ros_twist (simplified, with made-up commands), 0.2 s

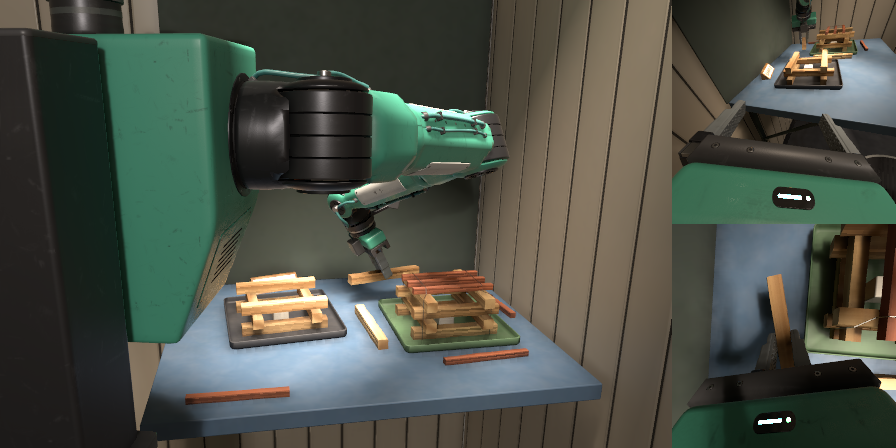R 701 -327 76, 21 -41 -89, -89 -46 1, 21. L 446 243 112, 57 -79 -24, -81 -49 -30, 110. Base. Camera -540 -313 510, 96 8 -25, 8 -100 0

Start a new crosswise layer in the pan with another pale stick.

right_twist: {linear: {x: -0.014, y: 0.035, z: 0.014}, angular: {x: 0.00, y: 0.01, z: 0.18}}
right_gripper: {position: 0.000}
left_twist: {linear: {x: 0.000, y: 0.000, z: 0.000}, angular: {x: 0.00, y: 0.00, z: 0.00}}
left_gripper: {position: 0.110}
cmd_vel: {linear: {x: 0.000, y: 0.000}, angular: {z: 0.00}}
